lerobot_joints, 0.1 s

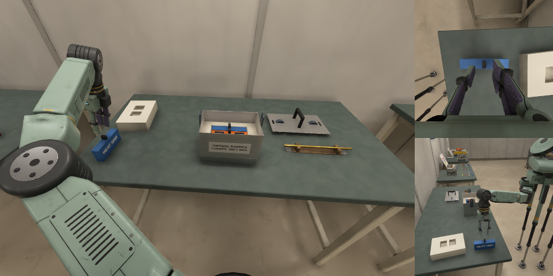R joints -81 103 82 51 99 100 -72, 585 600 131, -6 23 -97, 97 25 0, 36. Torso joints 618. Base. Camera 235 31 517, 71 28 -65, 36 -93 0
{"j1.pos": -81.5, "j2.pos": 102.5, "j3.pos": 82.0, "j4.pos": 50.9, "j5.pos": 99.0, "j6.pos": 100.1, "j7.pos": -72.3, "grip.pos": 30, "t1.pos": 618.1, "forward.pos": 0.0, "left.pos": 0.0, "turn_left.pos": 0.0}

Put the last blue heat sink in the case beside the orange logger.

{"j1.pos": -82.0, "j2.pos": 101.8, "j3.pos": 82.3, "j4.pos": 52.1, "j5.pos": 99.5, "j6.pos": 99.2, "j7.pos": -73.1, "grip.pos": 30, "t1.pos": 618.2, "forward.pos": 0.0, "left.pos": 0.0, "turn_left.pos": 0.0}
